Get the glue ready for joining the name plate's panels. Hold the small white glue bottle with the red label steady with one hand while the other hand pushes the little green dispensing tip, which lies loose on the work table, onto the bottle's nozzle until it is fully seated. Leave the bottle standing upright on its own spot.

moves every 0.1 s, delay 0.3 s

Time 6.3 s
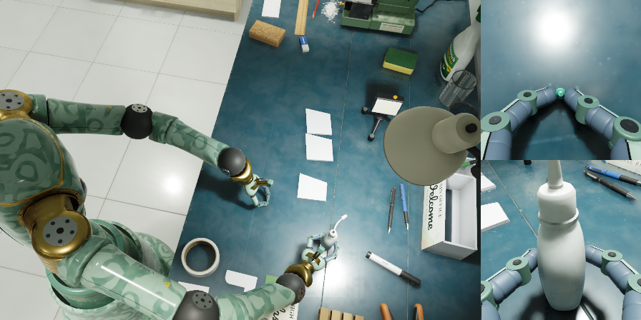C560 R551738329562527573576500435023t500483596i500517596e476689278 L514745359551583478460500408003t500507596i500493596e433702392

hold
R498498501
R496492502 L498494500
R493487504 L498489500
R483488512 L497483501
R473492520 L498478501
R467495524 L498475500
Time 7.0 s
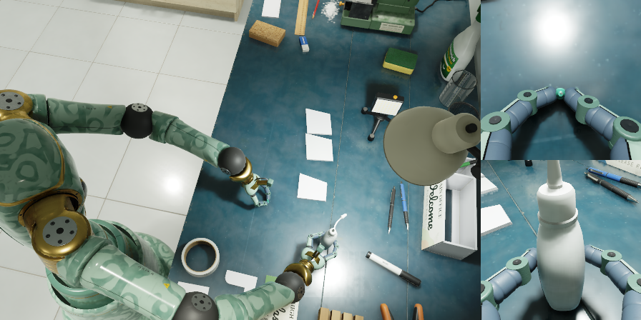C560 R549735331562527573576500435023t500483596i500517596e476687276 L514743359551583478460500408003t500507596i500493596e434701393

R466497526 L498473500
R464498528 L498472500
R462499529 L498472500
R462499528 L497474501
R465499526 L496477501
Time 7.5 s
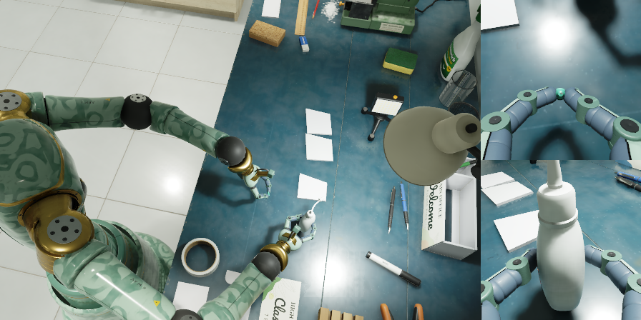C560 R532733344562527574576501435023t500483596i500517596e471690269 L514729359551583478460500408003t500507596i500493596e435695396

R470501522 L494482502
R476505518 L492488502
R483508512 L492493503
R491510506
R496508502
